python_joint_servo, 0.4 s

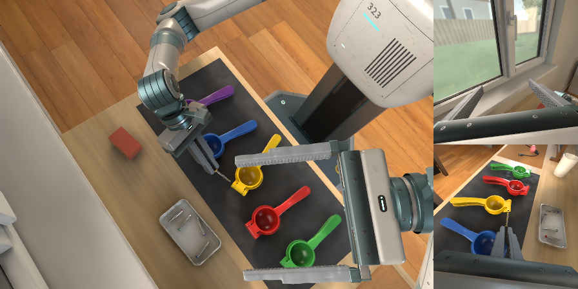R joints 46 27 -40 107 -95 94 -43, 535 -38 31, -16 61 -77, 97 25 0, 8. L joints 74 32 -26 127 -123 89 38, 637 115 443, 79 -54 -30, -55 -83 5, 128. Torso joints 636. Camera 746 114 876, -29 -21 -93, -79 60 11
right.servo_j([0.804, 0.471, -0.690, 1.870, -1.655, 1.640, -0.748])
right.gripper.move(0.008)
left.servo_j([1.287, 0.564, -0.461, 2.218, -2.149, 1.551, 0.664])
left.gripper.move(0.128)
torso.move(0.636)

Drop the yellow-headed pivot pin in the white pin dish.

right.servo_j([0.823, 0.476, -0.683, 1.873, -1.637, 1.654, -0.736])
right.gripper.move(0.006)
